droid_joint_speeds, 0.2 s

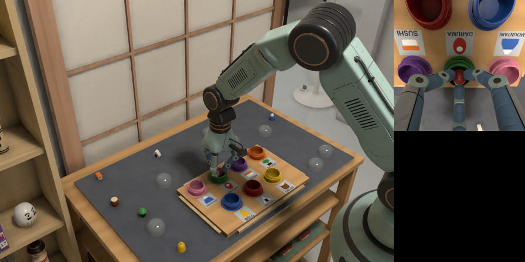R joints 75 30 108 17 40 -59, 96 -466 63, 0 0 -100, 88 -48 0, 18, tips 0 -16 146, 14 8 147, -15 9 146. Torso joints 160. Base. Camera 727 209 861, -51 -63 -58, -78 63 0

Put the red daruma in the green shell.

[0.00, 0.02, 0.00, 0.01, -0.02, -0.01, 0.98, 0.000, 0.000, 0.000, 0.000, 0.000, 0.000, 0.000, 0.000, 0.000, 0.000, 0.000, 0.000, 0.00]
